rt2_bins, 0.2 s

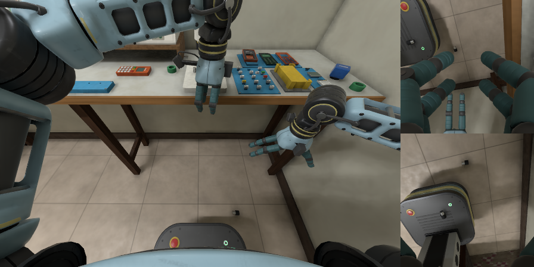R 364 -271 661, 0 0 -100, -21 -98 0, 112, tips 18 -94 113, 19 93 114, -19 91 115, -19 -92 115. L 452 -25 816, 1 2 -100, 97 -23 0, 28, tips 19 22 131, 19 -22 131, -19 -22 131, -19 23 131. Base. Head 0 50. Camera 130 -1 1065, 64 0 -77, 0 -100 0

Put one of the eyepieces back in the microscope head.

0 124 130 117 128 124 133 0 128 128 128 128 128 128 128 128 128 128 128 128 128 128 128 128 128 128 191 128 128 128 128 128 128 128 128 128 128 128 128 128 128 128 128 128
